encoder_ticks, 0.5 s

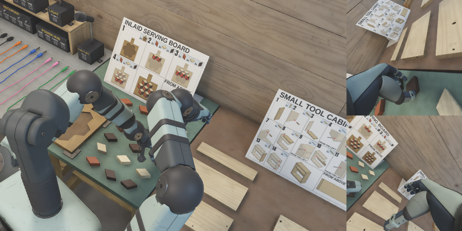R joints 156 12 57 92 63 -27 -11, 504 -63 335, 0 0 -100, 100 0 0, 81, tips 13 -10 103, 18 89 104, 3 90 105, -11 90 102. L joints 135 -10 10 109 -8 11 -12, 522 56 36, 0 -1 -100, -89 45 0, 19, tips 13 -18 104, 13 -62 105, 5 -36 62, -9 -34 55. Torso joints 687. Base. Camera -114 -440 1145, 55 40 -73, 67 -73 10
3820,2179,2699,3095,2759,1740,1922,81,13,-10,103,18,89,104,3,90,105,-11,90,102,3589,1938,2160,3294,1955,2176,1912,19,13,-18,104,13,-62,105,5,-36,62,-9,-34,55,687,0,0,2048

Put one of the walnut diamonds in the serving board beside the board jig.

3820,2179,2699,3096,2760,1740,1922,81,13,-10,103,18,89,104,3,90,105,-11,90,102,3561,1938,2155,3286,1954,2200,1905,22,13,-17,104,13,-64,105,5,-37,62,-9,-34,56,687,0,0,2048
